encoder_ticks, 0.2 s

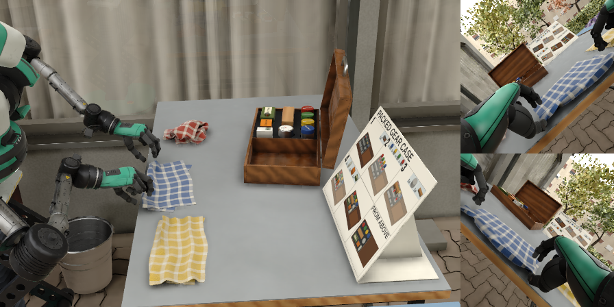R joints 56 30 -89 127 -16 -83 81, 417 49 862, 46 13 -88, 85 23 48, 32, tips 15 23 124, 24 70 125, 6 70 125, -10 41 66, -21 39 60. L joints 73 101 -103 136 -29 -23 106, 423 291 864, 45 -12 -88, -86 22 -47, 32, tips 15 -23 124, 24 -70 125, 6 -70 125, -10 -41 66, -22 -39 59. Torso joints 234. Base. Camera 621 -1340 1702, 4 89 -46, 100 -6 -3
2681,2393,1036,3495,1869,1109,2970,32,15,23,124,24,70,125,6,70,125,-10,41,66,-21,39,60,2873,3202,877,3591,1713,1783,3252,32,15,-23,124,24,-70,125,6,-70,125,-10,-41,66,-22,-39,59,234,0,0,2048

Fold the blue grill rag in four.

2721,2377,1084,3502,1995,1074,2929,39,15,18,124,24,75,125,6,75,125,-10,41,66,-21,39,60,2801,3209,1026,3616,2023,1775,3014,38,15,-18,124,24,-75,125,6,-75,125,-10,-41,66,-21,-39,59,235,0,0,2048
